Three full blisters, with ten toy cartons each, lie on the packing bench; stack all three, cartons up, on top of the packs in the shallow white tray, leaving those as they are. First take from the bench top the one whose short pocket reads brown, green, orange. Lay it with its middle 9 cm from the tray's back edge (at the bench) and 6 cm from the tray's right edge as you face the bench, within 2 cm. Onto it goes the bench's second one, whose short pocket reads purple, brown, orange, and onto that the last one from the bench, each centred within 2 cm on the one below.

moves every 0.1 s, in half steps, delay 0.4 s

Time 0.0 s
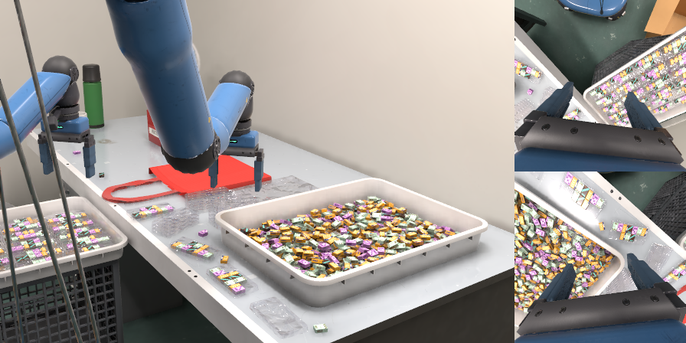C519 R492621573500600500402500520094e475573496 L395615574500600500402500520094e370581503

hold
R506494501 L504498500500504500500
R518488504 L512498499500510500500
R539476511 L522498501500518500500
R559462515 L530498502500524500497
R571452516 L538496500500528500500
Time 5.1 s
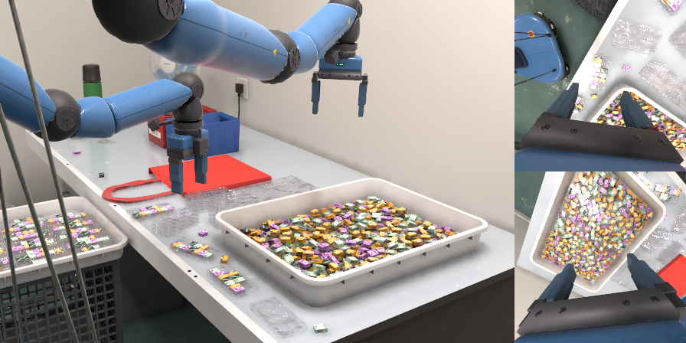C519 R550583588500600500402500520094e509541521 L464626577500600500554500584076e408570520

R500544498e500544500 L500544498e500544498
R500540498e500542500 L500540498e500542498
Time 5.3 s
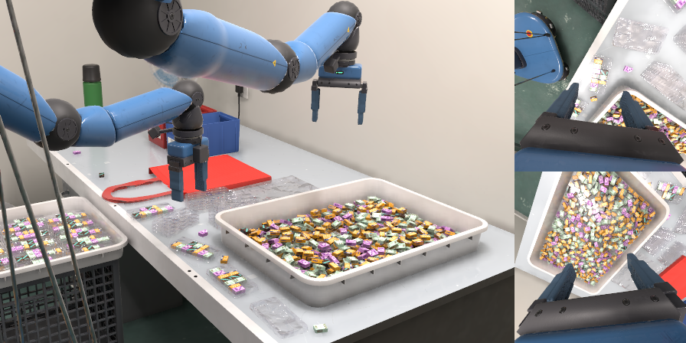C519 R550586588500600500402500520094e509546521 L464630577500600500554500584076e408575520

R500538500e500540500 L500538500e500542500
R498540500e500542500 L500540500e500542500
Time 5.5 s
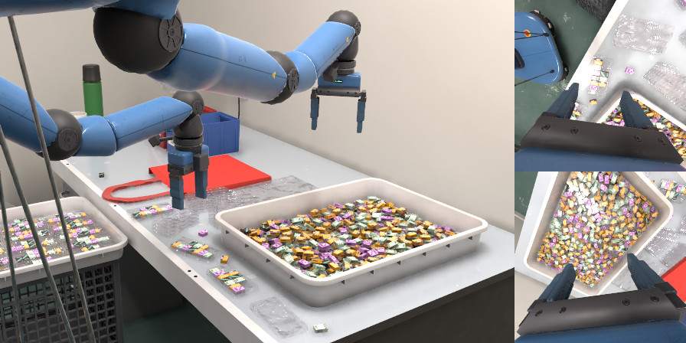C519 R550593588500600500402500520094e509551521 L464636577500600500554500584076e408579520

R498540500e500542500 L498540500e500542500
R500532500e500538500 L500532500e500542500
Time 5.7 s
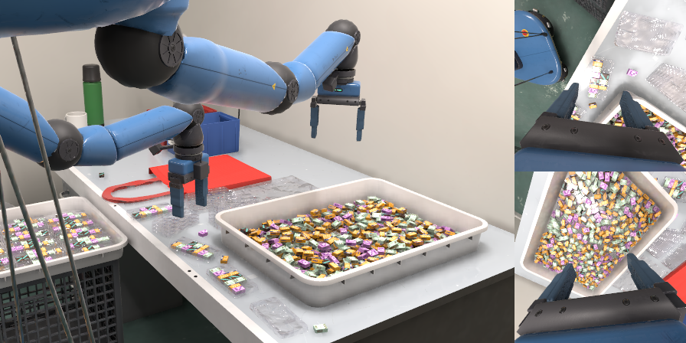C519 R550597588500600500402500520094e509556521 L464640577500600500554500584076e408584520

R500522500e502530502 L500522500e500534500
hold
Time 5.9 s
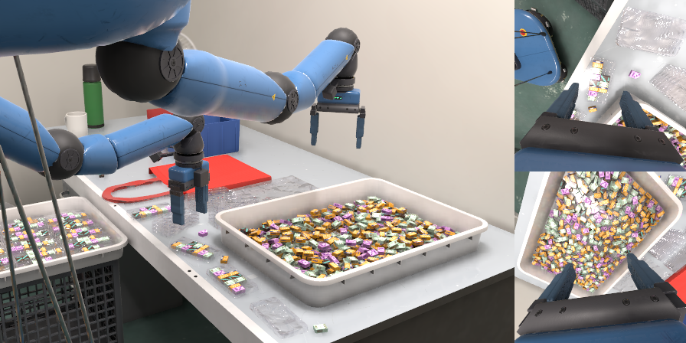C519 R550601588500600500402500520094e509561521 L464644577500600500554500584076e408589520

hold
hold
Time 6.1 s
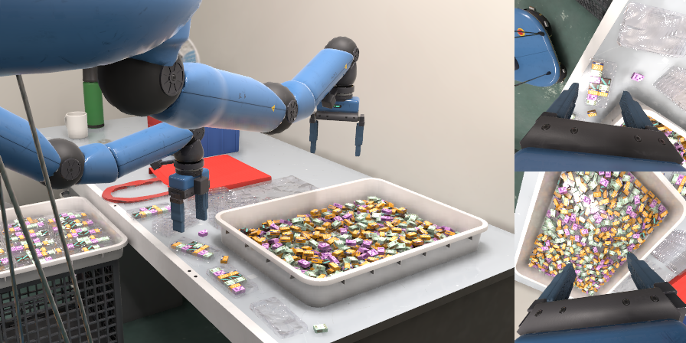C519 R550605588500600500402500520094e509565521 L464648577500600500554500584076e408594520

L498502498
hold
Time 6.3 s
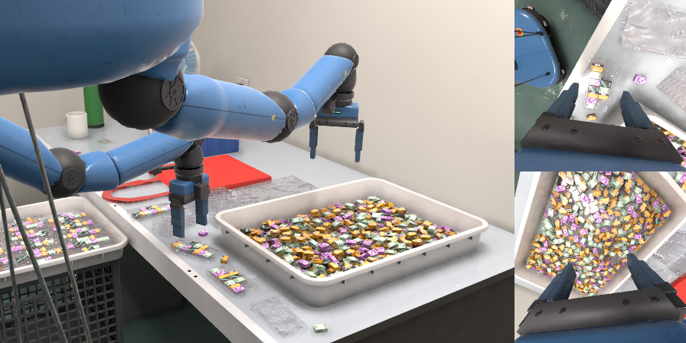C519 R550607588500600500402500520094e509567521 L464650577500600500554500584076e408596520

L500502500
L498512500
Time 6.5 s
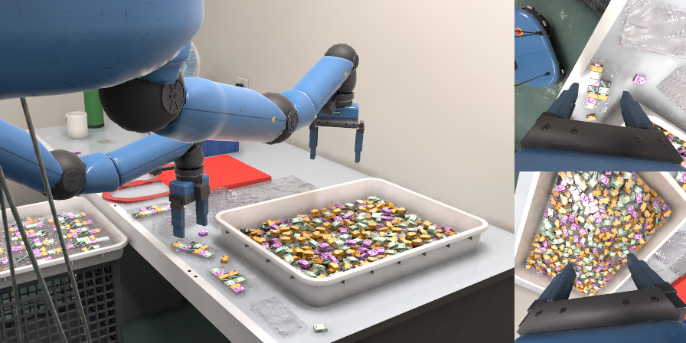C519 R550607588500600500402500520094e509566521 L464650577500600500554500584076e408595520

L496524500500498500500
L496538500
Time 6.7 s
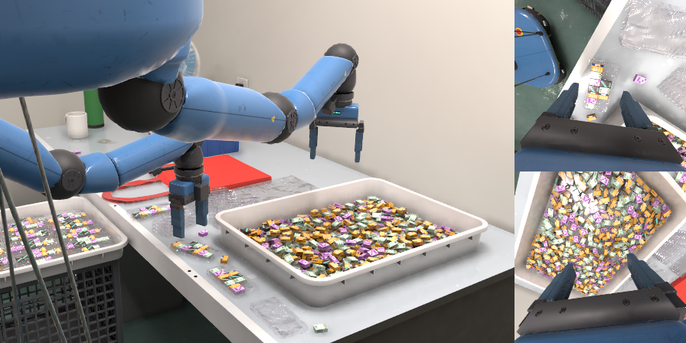C519 R550607588500600500402500520094e509566521 L464650577500600500554500584076e408596520

L498548498
L498542498
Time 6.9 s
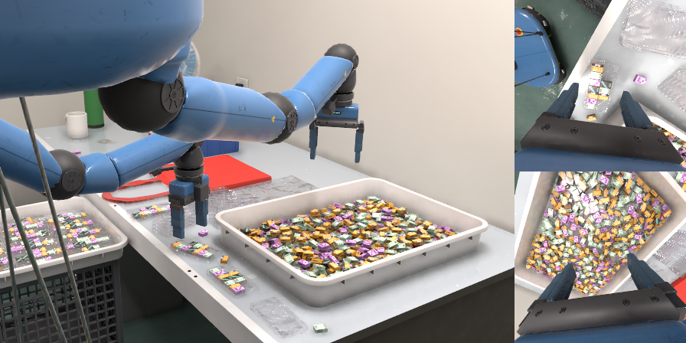C519 R550607588500600500402500520094e509566521 L464651577500600500554500584076e408596520

L500528500
R500500498 L500514500
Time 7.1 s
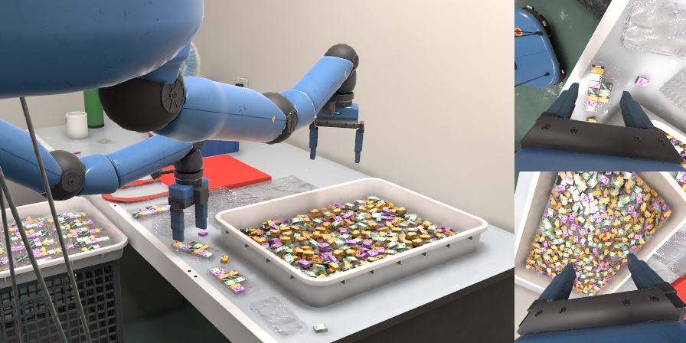C519 R550607588500600500402500520094e509566521 L464656577500600500553500585076e408596520

hold
hold
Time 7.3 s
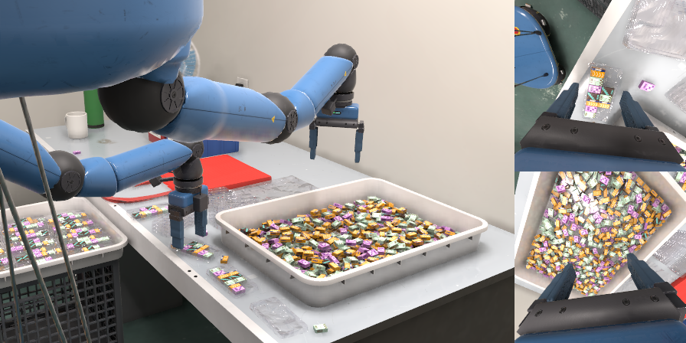C519 R550607588500600500402500520094e509566521 L463661577500600499553501585076e408596520

L500500500502500500478
hold
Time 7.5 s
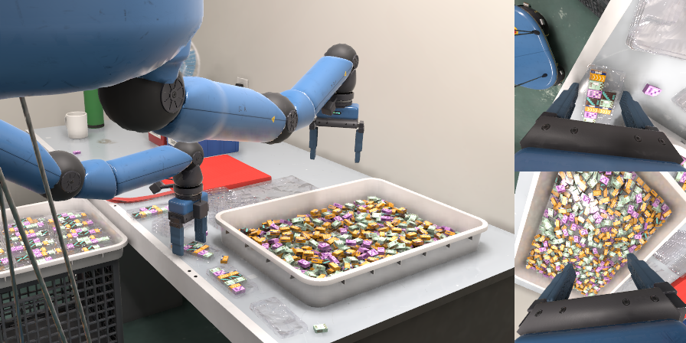C519 R550607588500600500402500520094e509567521 L463662577500600500553500585076e408596520

hold
hold
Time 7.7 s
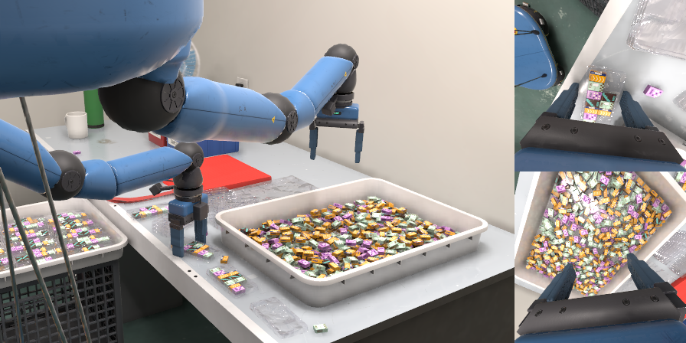C519 R550607588500600500402500520094e509567521 L463662577500600500553500585076e408596520

hold
hold
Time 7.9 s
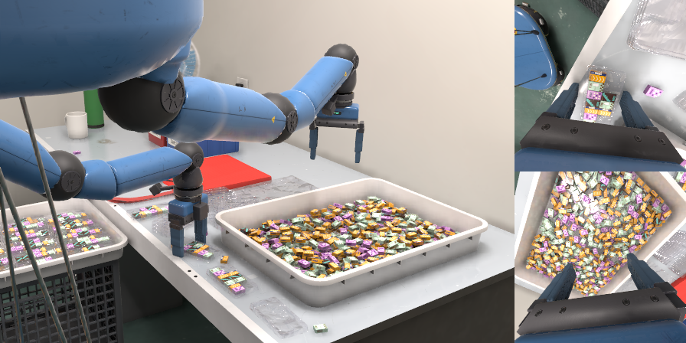C519 R550607588500600500402500520094e509567521 L463662577500600500553500585076e408596520

hold
L500500500500500500491
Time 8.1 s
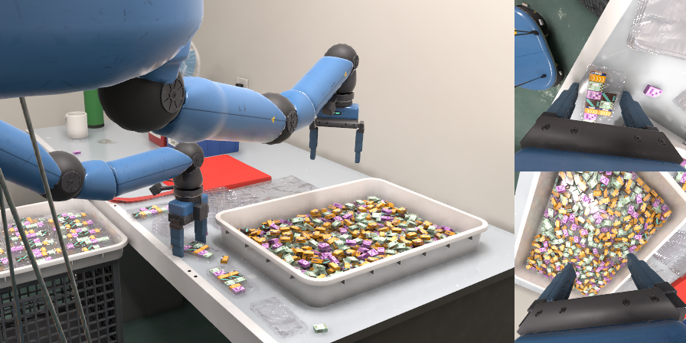C519 R550607588500600500402500520094e509567521 L463662577500600500553500585062e408596519

hold
hold
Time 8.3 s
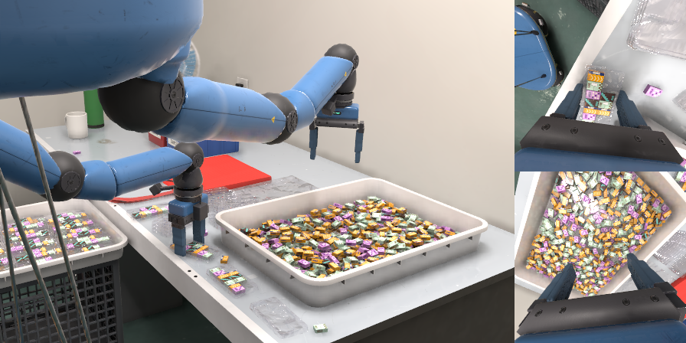C519 R550607588500600500402500520094e509567521 L463662577500600500553500585061e408596520

L500492500
L500482500498500498500
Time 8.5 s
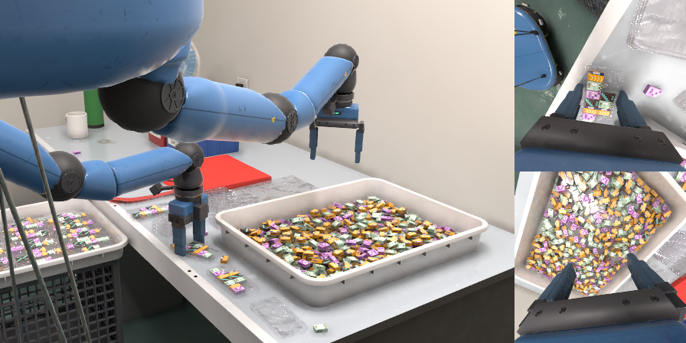C519 R550607588500600500402500520094e509567521 L463662577500600500553500585061e408596520

L498476500
L496474500
L492474497500496500500
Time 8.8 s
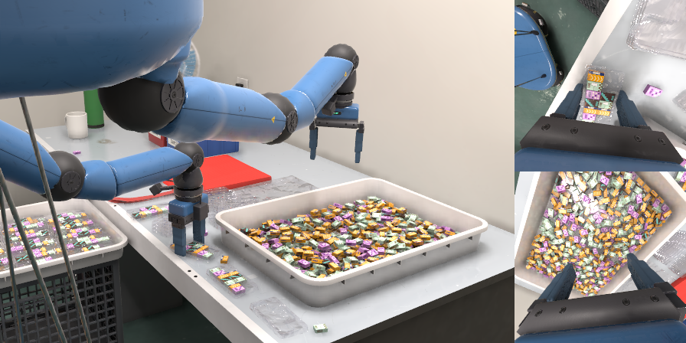C519 R550607588500600500402500520094e509567521 L463662577500600500553500585061e408596519

L484476496500494500500
L468484496500488502500
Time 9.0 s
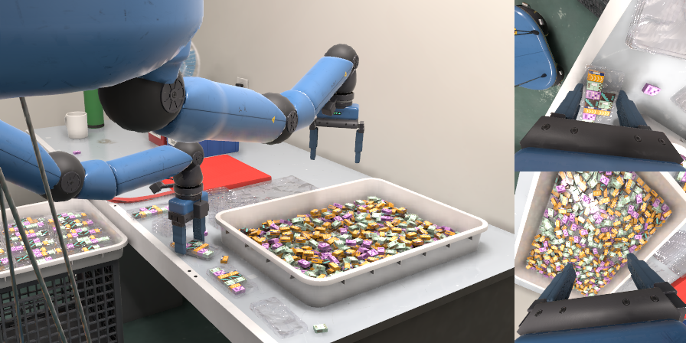C519 R550607588500600500402500520094e509567521 L463660577501600500553500585061e407597520

L450490494500482502500
L428496492500476500500
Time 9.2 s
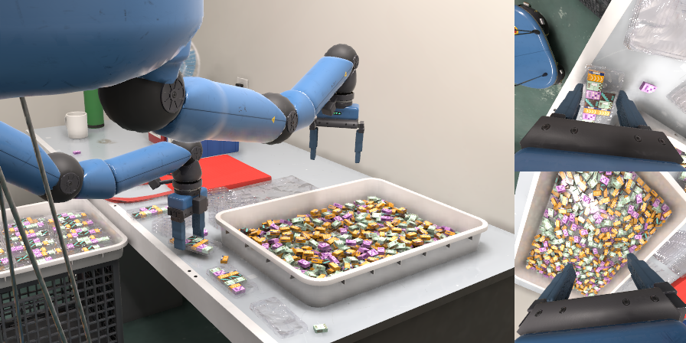C519 R550607588500600500402500520094e509567521 L463656577501600500552500585061e407598519

L413500490498470500500
L407502489498466500500
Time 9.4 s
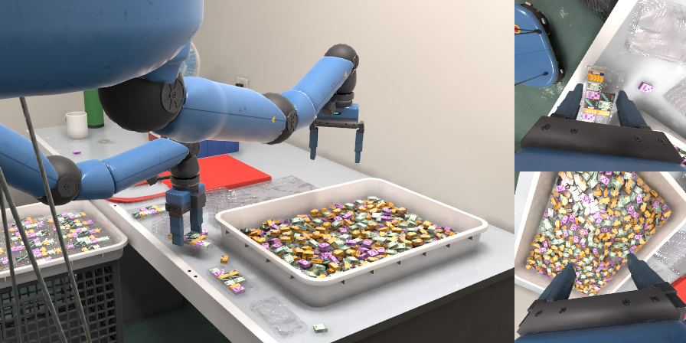C519 R550607588500600500402500520094e509567521 L460654576500600500548500587061e405600518

L406504493500464500500
L409508503500464502500
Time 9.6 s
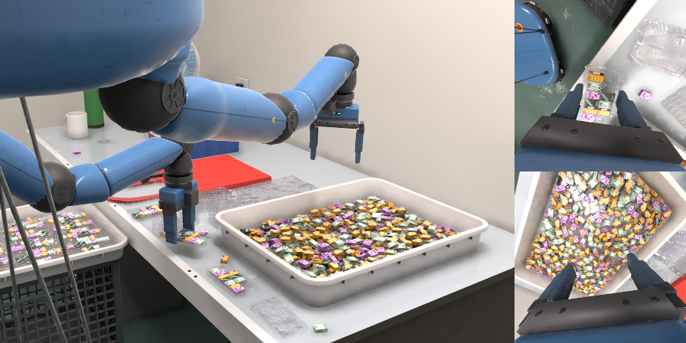C519 R550607588500600500402500520094e509567521 L452654576501600500540499592061e399606516

L414510514498466502500
L418514527498466502500
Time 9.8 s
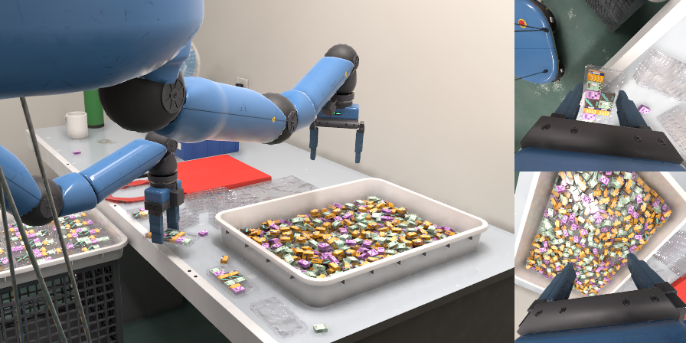C519 R550607588500600500402500520094e509567521 L444654575501600500531500595061e393611513

L421518535500464502500
L427520542500464500500
